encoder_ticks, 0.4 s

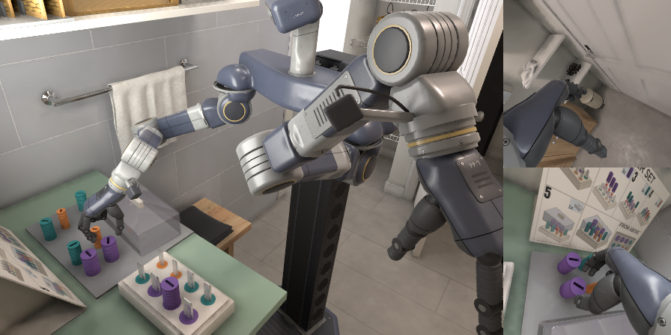R joints 40 68 -79 102 34 -94 71, 536 -175 95, 0 0 -100, 94 -34 0, 45, tips 15 17 125, 24 77 125, 6 77 125, -10 40 66, -21 39 59. L joints 9 113 46 61 -90 -101 -4, 420 546 455, -1 0 -100, -26 -97 0, 96, tips 15 12 123, 21 -106 124, 4 -106 125, -13 -107 122, -28 -104 102. Torso joints 576. Base. Camera 725 605 736, -57 -64 -51, -76 65 3
2502,2826,1150,3205,2437,980,2857,45,15,17,125,24,77,125,6,77,125,-10,40,66,-21,39,59,2149,3332,2572,2745,1029,895,1999,96,15,12,123,21,-106,124,4,-106,125,-13,-107,122,-28,-104,102,576,0,0,2048

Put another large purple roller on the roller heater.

2512,2788,1116,3195,2397,1013,2863,37,15,22,125,24,73,125,6,72,125,-10,40,66,-21,39,59,2149,3332,2572,2745,1029,895,1999,96,15,12,123,21,-106,124,4,-106,125,-13,-107,122,-28,-104,102,576,0,0,2048
